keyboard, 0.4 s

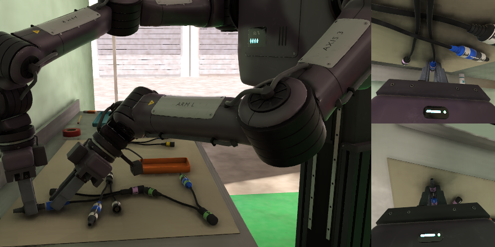R -295 297 622, 9 99 4, -40 0 92, 15. L -250 295 641, -65 71 -28, 40 0 -92, 16. Base. Camera 1136, 0 22 98, 100 0 0

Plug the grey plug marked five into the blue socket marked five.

R> d4 w1 x15 L> x16
